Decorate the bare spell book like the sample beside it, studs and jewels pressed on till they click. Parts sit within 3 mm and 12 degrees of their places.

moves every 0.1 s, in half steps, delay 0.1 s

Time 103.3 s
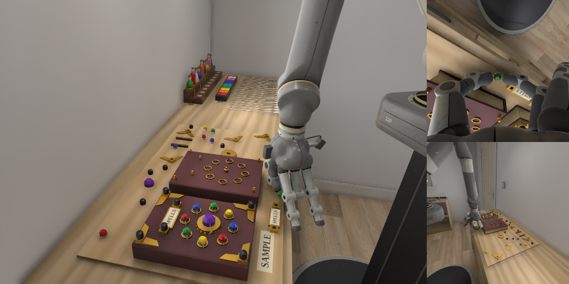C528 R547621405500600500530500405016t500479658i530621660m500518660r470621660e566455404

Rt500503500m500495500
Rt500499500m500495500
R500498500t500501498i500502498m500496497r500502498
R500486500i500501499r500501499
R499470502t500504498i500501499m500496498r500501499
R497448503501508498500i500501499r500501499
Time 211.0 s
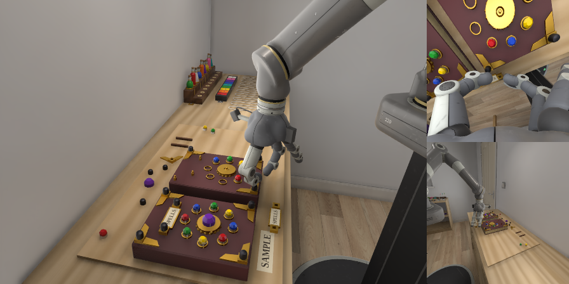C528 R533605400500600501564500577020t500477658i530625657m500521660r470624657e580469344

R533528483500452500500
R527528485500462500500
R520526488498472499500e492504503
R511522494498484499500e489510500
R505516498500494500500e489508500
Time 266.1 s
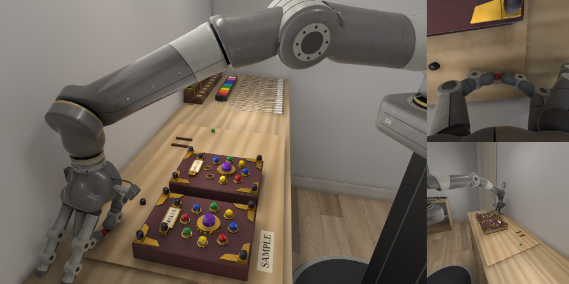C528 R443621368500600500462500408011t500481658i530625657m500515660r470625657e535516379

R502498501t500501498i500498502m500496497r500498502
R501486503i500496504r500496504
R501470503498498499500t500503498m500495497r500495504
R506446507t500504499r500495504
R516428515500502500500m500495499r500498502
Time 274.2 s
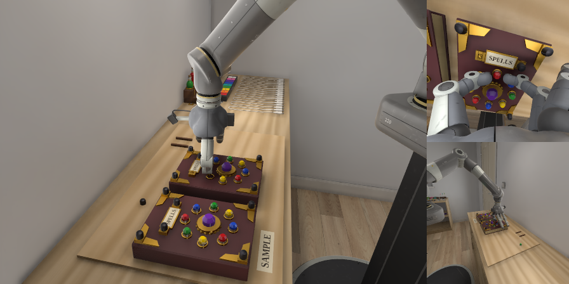C528 R498610422501600500503500600021t500476658i530625657m500521660r470625656e553478369

R502466529500502500500
R502462555500504500500
R505470586500506500500
R505482607500508500500
R506492616500508500500
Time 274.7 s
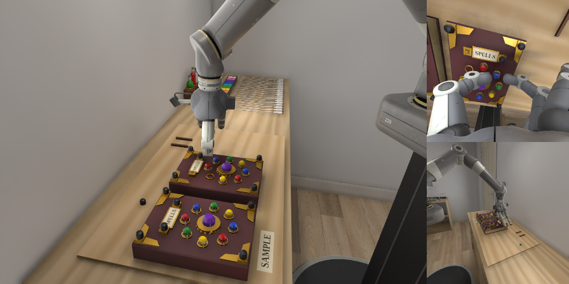C528 R499601434500600500506500600021t500476658i530625657m500521660r470625657e553474375

R505498618500508500500e468522571
R508504617500508500500e470528572
R506508616500510500500e472528577
R506512616500510500500e475532580
R506518616501508503500e477538581
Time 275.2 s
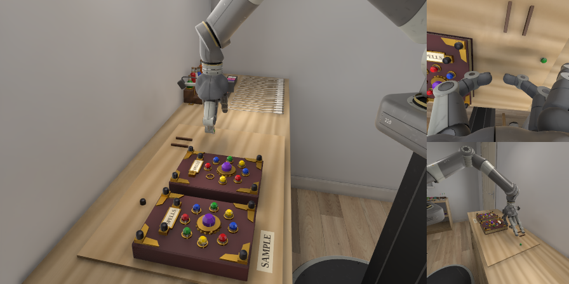C528 R501601466501600499514500599021t500476658i530625657m500521660r470625657e545480396

R507526608501508503500
R507532597502506501500
R504538577502504501500
R501542552501504503500
R500534526
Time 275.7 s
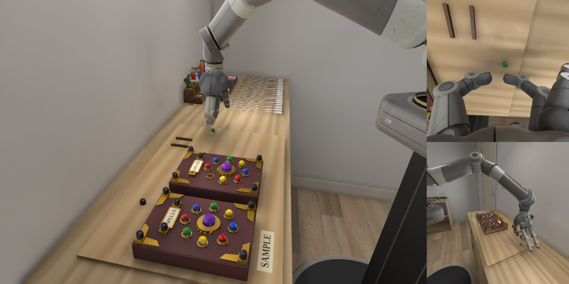C528 R502609494501600499520501598021t500476658i530625657m500521660r470625657e540492417

R501522509
R499512502
hold
hold
R501500498
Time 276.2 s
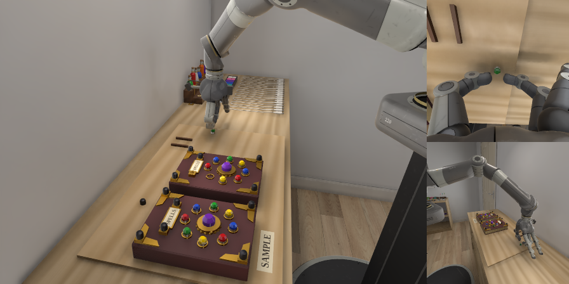C528 R502615498500600500521500598021t500476658i530625657m500521660r470625657e539496421

hold
hold
R501506498
R501512498501500498500
R501522498
R500526500
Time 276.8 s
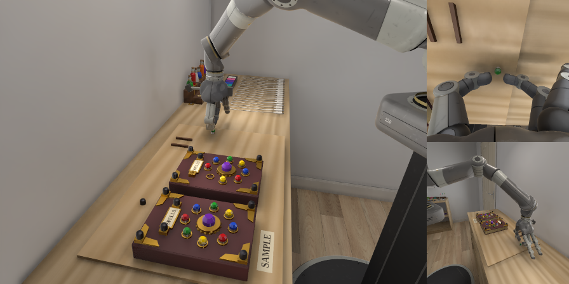C528 R502616498500600500522500598021t500476658i530625657m500521660r470625657e539497421

R502522501
R502512501
hold
R500502500
hold
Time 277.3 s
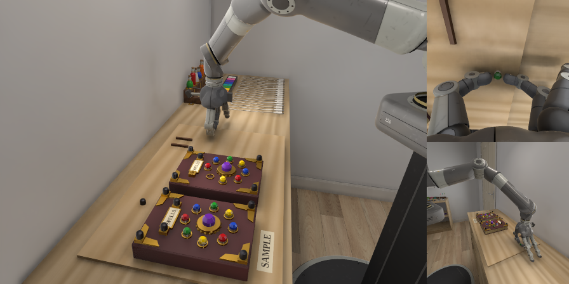C528 R502621498501600500521500598021t500476658i530625657m500521660r470625657e538499422

hold
Rt500506500m500496500
Rt500507500m500495500
Rm500495500
Rt500504500m500495500
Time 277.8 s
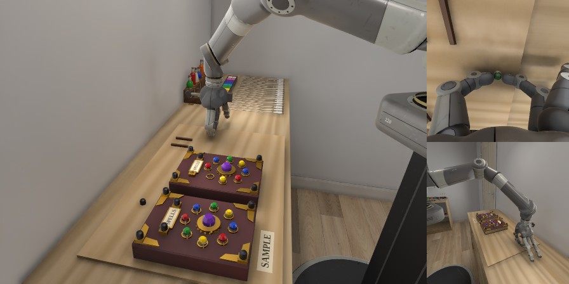C528 R502621498501600500522500598013t500481658i530625657m500517660r470625657e538499422

Rt500500499m500498500
Rt500501498i500498501m500495497r500497502
R500498500t500502498i500497502m500494497r500495504
R499488497i500496504r500495504
R499476491t500503499i500496504r500497503
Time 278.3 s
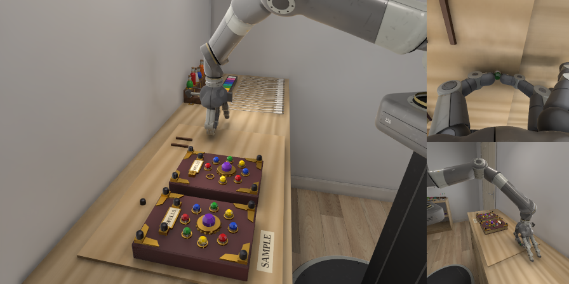C528 R502621498501600500522500598008t500482657i530623658m500514659r470622659e538499422

R501460477499502502500i500495504m500495498r500497503
R500448457t500504498i500497503r500496503
R497446430500504500500t500505498m500493497r500496503
R497450409501506498500i500497502r500496503e512454415
R496458395501506498500t500506497i500498501m500491496e516460410
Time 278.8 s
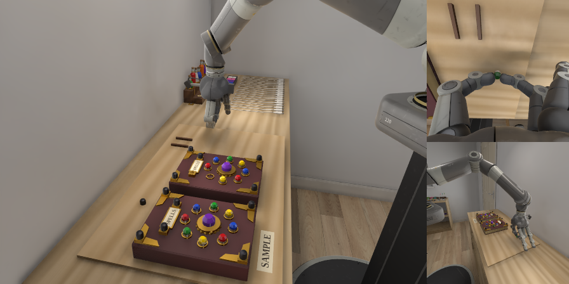C528 R502608486499600500524500597008t500483658i530619662m500514660r470616664e540489413

R497468389499506497500m500490495r500497502e522462412
R498476390499506497500t500507496i500497502e523468414
R497480389498506499500t500508496i500496503m500489494r500498502e526472418
R495486386498506499500
R497490387498506499500t500509495i500497502m500487493r500498502
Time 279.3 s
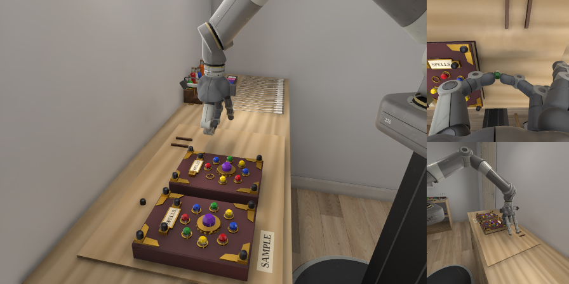C528 R501601455499600500530500595008t500483658i530613666m500514660r470614666e547479388

R497492387498506499500m500486493r500499500
R496496389501506498500i500498501m500485492r500501499
R497502393501506498500t500510494i500498501r500500499
R498506402498506499500i500498501m500484491r500497502
R499510420498504499500e522506451
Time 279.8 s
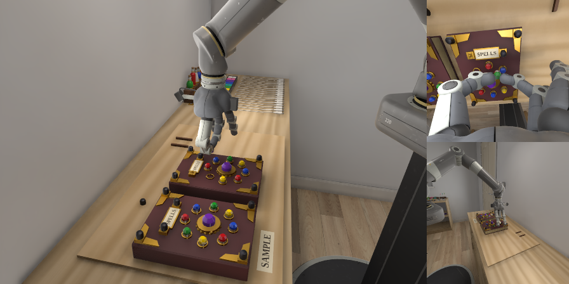C528 R501600425500600501536499593008t500483658i530610668m500514660r470612667e556475367

R496512438498504499500t500511494i500498501m500483490r500496503e516510459
R499514459
R500512478t500512493i500498502m500481489r500497502
R500508494
R499504497t500514492i500497502m500479488r500498501
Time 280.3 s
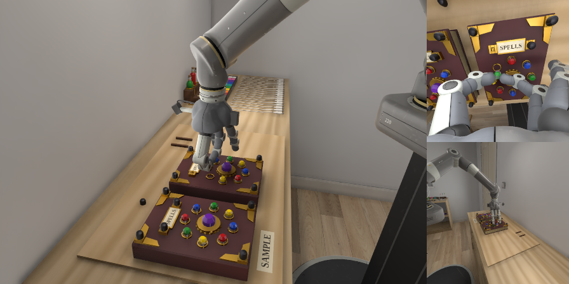C528 R500603412500600500538500592007t500483658i530608669m500514660r470607670e560477358

hold
Rt500515491i500497501m500478486r500498501
hold
Rt500515490i500498501m500477484r500497501
Ri500508495m500476484r500508495
Ri500517488r500517488
Ri500517488r500517488
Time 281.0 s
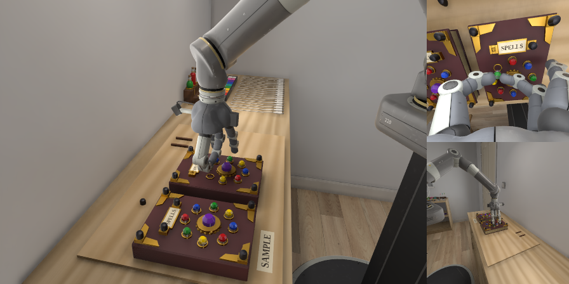C528 R500603412500600500538500592007t500483659i530604671m500514661r470605671e560477358

Ri500513490r500515488
Ri500507494
Ri500505496
hold
hold
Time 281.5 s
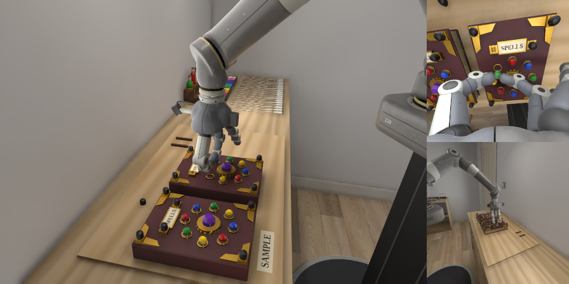C528 R500603412500600500538500592007t500483659i530623658m500514661r470625656e560477358

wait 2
R502506501
R502512501502500501500
R502514501
R500512500
R500512500
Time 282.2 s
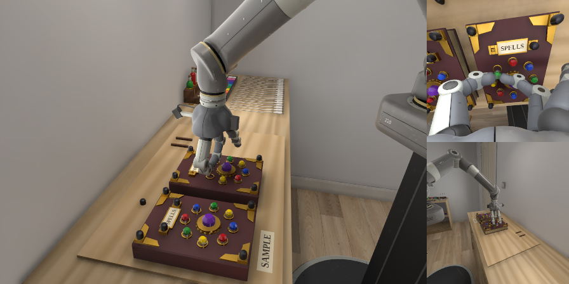C528 R501605412500600500538500592007t500483659i530625656m500514661r470626656e559478357

R500514500
R500518500
R500520500
R500520500
R500520500
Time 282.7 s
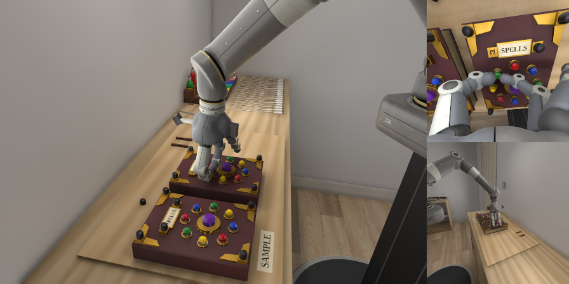C528 R500610412500600500538500592007t500483659i530625656m500514661r470626656e557481358

R502520501
R500522500i500501499
hold
R500516500
R501506498
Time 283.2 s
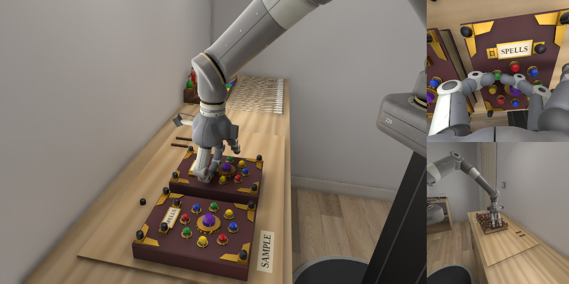C528 R500611412499600500538500592008t500482658i530626655m500514659r470626656e557481358

R501494498
R501492498
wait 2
R502496501t500512493m500481489
Rt500504498m500493497
Rt500499500m500501500
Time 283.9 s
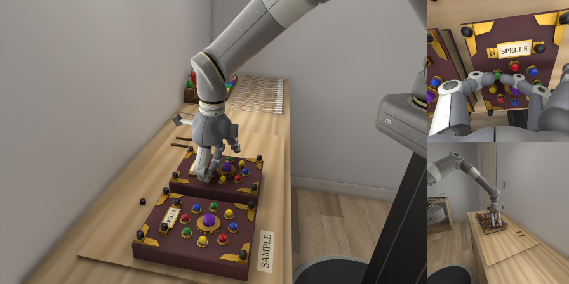C528 R500610412500600500538500592007t500483659i530626655m500514661r470626656e557481358

Rt500498500m500503500
Rt500496500m500504500
Rt500495500m500506500
Rt500495499i500499501m500505499r500499501
Rt500497499
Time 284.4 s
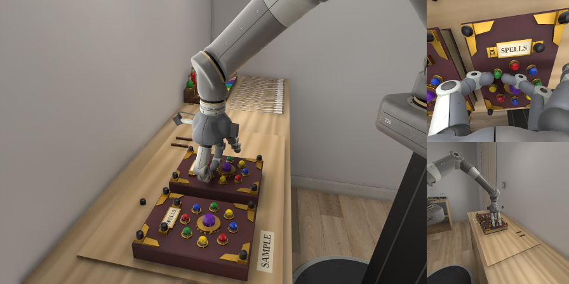C528 R501610412500600500538500592016t500479659i530626655m500518661r470626656e557481358

hold
Ri500499501
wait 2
R500496500
R500488500
R500476500
R498454499
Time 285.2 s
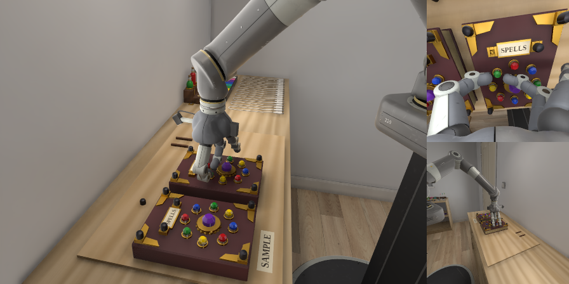C528 R500609412500600500538500592020t500477658i530625657m500520660r470625656e558480358

R491436496500496500500
R470428488500486500500
R450436480500476500500
R430462475500466500500e487506510
R419488472499462497500
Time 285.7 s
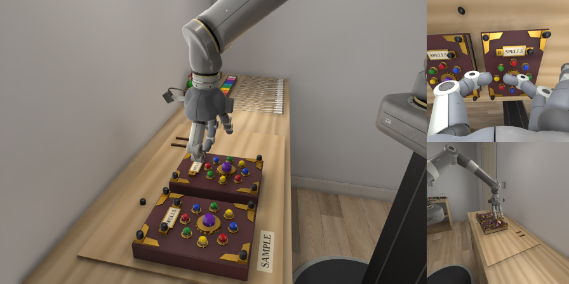C528 R494593410499600501529500596020t500477658i530625657m500520660r470625656e563473359

R415510471501460498500
R416522469500460500500
R419534470499462502500
R423544472499464502500
R432558475499468502500
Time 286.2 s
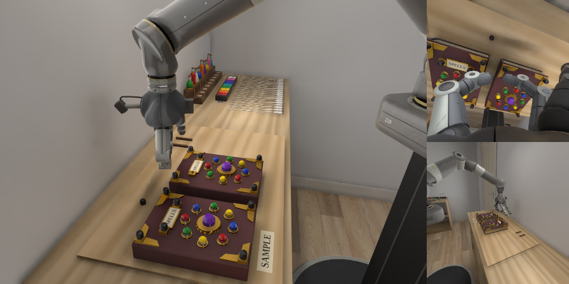C528 R472595402501600501492499600020t500477658i530625657m500520660r470625656e552483364

R446564479497474503500
R465564486497482503500
R480556492499490502500
R491542496
R496526499
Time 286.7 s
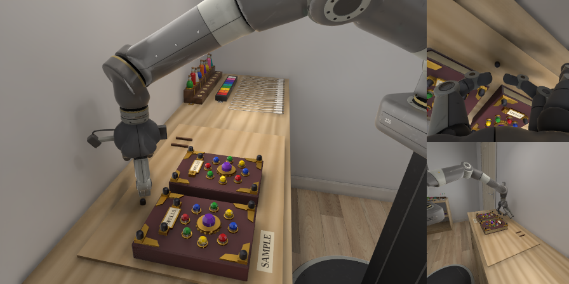C528 R459611397501600500470500595020t500477658i530625657m500520660r470625656e543498368

R499512502
R502506501499500502500
hold
hold
hold
